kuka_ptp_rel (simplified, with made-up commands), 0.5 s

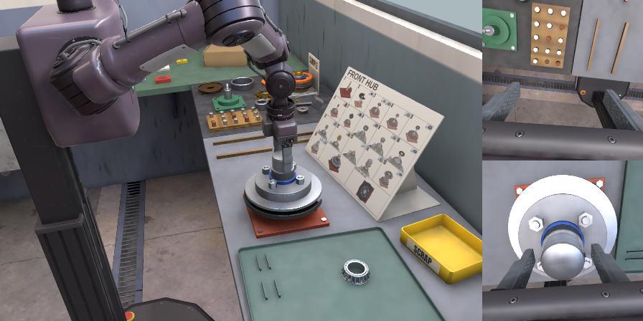R joints 117 25 -128 105 -59 17 -12, 460 -114 160, 1 0 -100, -3 -100 0, 74. L joints -6 134 4 105 -72 41 116, 403 435 344, 0 0 -100, 0 -100 0, 110. Torso joints 819. Base. Camera 199 -1010 705, 15 85 -50, 98 -21 -7

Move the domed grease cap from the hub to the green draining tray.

R: PTP_REL {A1 -0.83, A2 -0.50, A3 -0.20, A4 -0.52, A5 0.27, A6 -0.42, A7 0.16}
R: GRIP(40.0)
L: PTP_REL {A1 -0.07, A2 0.02, A3 0.03, A4 -0.04, A5 0.01, A6 0.01, A7 0.00}
